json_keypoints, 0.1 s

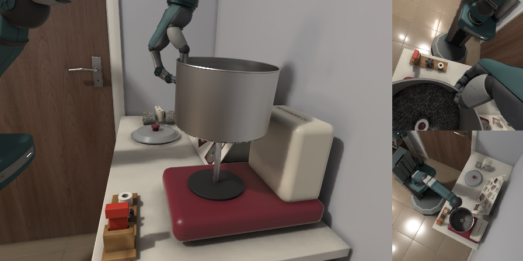R 600 -113 1087, 40 -22 -89, -82 34 -45, 1, tips 16 43 121, 17 59 121, 6 60 118. Base. Camera 556 -629 1149, 15 93 -33, 99 -14 4
{"arm": {"points": [552.1, -86.6, 1193.3, 608.9, -116.7, 1091.3, 591.3, -109.4, 1081.7], "thumb": [16.1, 43.2, 121.3], "index": [17.3, 58.8, 120.6], "middle": [5.6, 60.1, 118.4]}, "base": [0.0, 0.0, 0.000]}

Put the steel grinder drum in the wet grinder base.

{"arm": {"points": [546.7, -82.6, 1195.8, 607.8, -113.4, 1096.7, 591.8, -106.7, 1086.8], "thumb": [17.4, 65.2, 110.4], "index": [20.0, 40.2, 111.7], "middle": [4.9, 45.5, 110.8]}, "base": [0.1, 0.0, 0.000]}
